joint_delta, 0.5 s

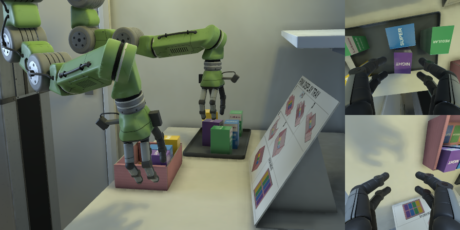R joints 34 -5 60 49 150 133 11, 490 -384 107, 15 27 -95, -2 96 27, 56, tips 19 -36 146, 18 36 147, -18 37 147, -18 -36 146. L joints -5 -3 79 21 41 -119 125, 551 152 118, 0 0 -100, -19 -98 0, 69, tips 18 43 146, 18 -42 146, -18 -42 146, -18 42 147. Torso joints 757. Base. Camera 745 -1184 405, -24 95 -21, 97 24 -2

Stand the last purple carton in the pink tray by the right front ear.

R500500500500500500500499t500499500i500500500m500500500r500500500 L498508452505472551473489t500494500i500506500m500506500r500494500 B500500500
